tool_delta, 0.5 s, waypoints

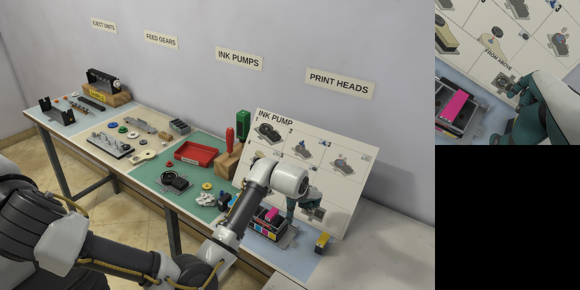R 218 685 675, 1 100 0, 64 0 77, 42, tips 15 8 124, 15 86 125, 6 43 74, -10 40 66, -21 39 59. Base. Camera 803, -1 55 83, 100 2 0

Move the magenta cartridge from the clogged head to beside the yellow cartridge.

R572485535500501500499t500500500i500500500m500500500r500500499l500500500 B500500500
